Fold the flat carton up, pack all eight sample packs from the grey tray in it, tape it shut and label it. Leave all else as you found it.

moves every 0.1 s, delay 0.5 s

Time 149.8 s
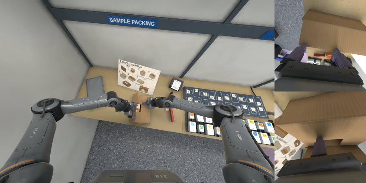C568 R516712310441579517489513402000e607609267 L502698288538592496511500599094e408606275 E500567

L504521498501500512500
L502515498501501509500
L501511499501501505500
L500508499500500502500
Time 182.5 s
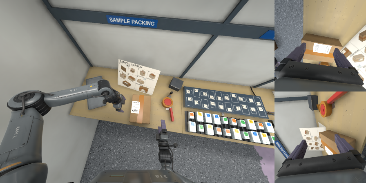C568 R550689264509543590496590458094e605633173 L474685299519598498510500599094e397590276 E500567

hold
hold
hold
hold
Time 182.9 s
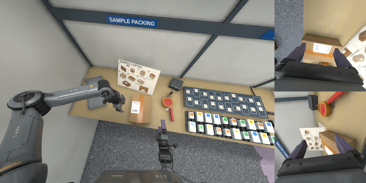C568 R550689264509543590496590458094e605633173 L474685299519598498510500599094e397590276 E500567

done
